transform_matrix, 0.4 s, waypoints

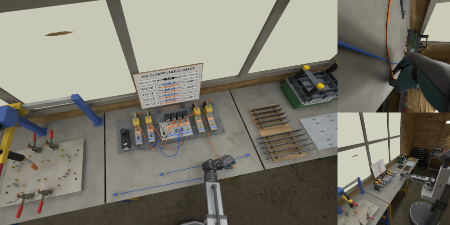R 622 -323 11, -49 -56 -67, 74 -67 1, 0, tips 13 39 121, 16 63 122, 7 34 82, -8 29 70, -16 30 61. Base. Camera 493 103 1165, 47 -7 -88, -19 -98 -2
matrix: 0.458 0.741 -0.490 0.622 0.491 -0.671 -0.556 -0.323 -0.741 0.014 -0.671 0.011; gripper: 0.000; thumb: 0.013 0.039 0.121; index: 0.016 0.063 0.122; middle: 0.007 0.034 0.082; ring: -0.008 0.029 0.070; little: -0.016 0.030 0.061
base: 0.000 0.000 0.000

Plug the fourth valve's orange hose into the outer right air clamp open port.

matrix: 0.456 0.742 -0.492 0.622 0.496 -0.670 -0.552 -0.323 -0.739 0.008 -0.673 0.018; thumb: 0.017 0.058 0.113; index: 0.020 0.042 0.115; middle: 0.007 0.033 0.075; ring: -0.008 0.028 0.064; little: -0.016 0.031 0.058
